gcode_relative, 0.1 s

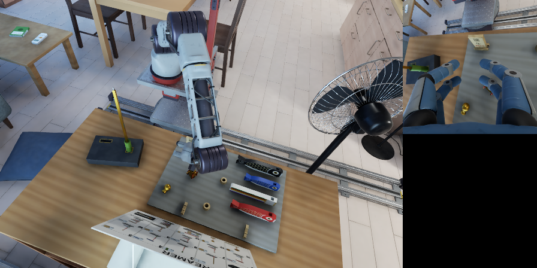R 765 268 117, -49 -41 -77, -18 91 -37, 37, tips 19 -27 147, 18 26 147, -18 26 146, -18 -26 146. Base. Camera 1245 403 854, -62 -12 -78, -30 95 9

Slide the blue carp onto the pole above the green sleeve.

G91 G1 X-1.3 Y18.2 Z-1.4 A0.7 B-1.4 C-6.2 S37.4
